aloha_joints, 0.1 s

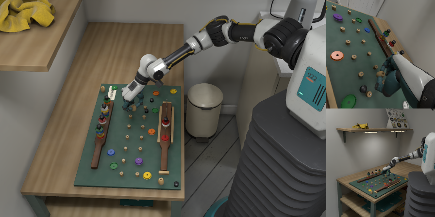R joints -21 66 84 77 -31 -13, 351 -590 40, -2 0 -100, 100 2 -2, 7, tips 18 31 106, 18 62 108, 7 44 67, -10 40 59, -21 40 54. Torso joints 441. Base. Camera 769 324 1048, -37 -60 -71, -85 53 0
[-0.359, 1.153, 1.459, 1.338, -0.546, -0.231, 0.08, 0.018, 0.031, 0.106, 0.018, 0.062, 0.108, 0.007, 0.044, 0.067, -0.010, 0.040, 0.059, -0.021, 0.040, 0.054, 0.441, 0.000, 0.000, 0.000]

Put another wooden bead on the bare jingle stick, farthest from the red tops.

[-0.437, 1.269, 1.464, 1.682, -0.525, -0.571, 0.04, 0.018, 0.033, 0.105, 0.019, 0.059, 0.106, 0.007, 0.044, 0.066, -0.011, 0.042, 0.058, -0.021, 0.040, 0.054, 0.441, 0.000, 0.000, 0.000]
